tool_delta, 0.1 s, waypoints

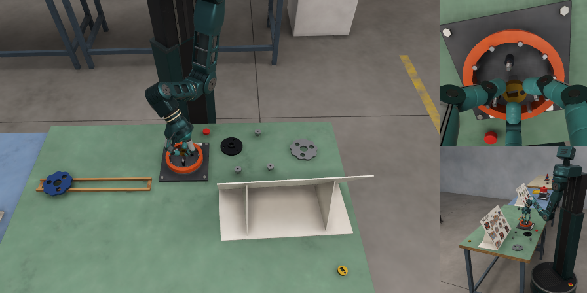R -171 987 799, 0 100 0, -76 0 65, 23, tips 0 -19 152, 18 10 152, -17 10 152. Base. Camera 1859, -3 77 64, 100 4 0

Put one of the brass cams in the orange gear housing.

R500501508500500501485t500507497i491494496m509495495 B500500500
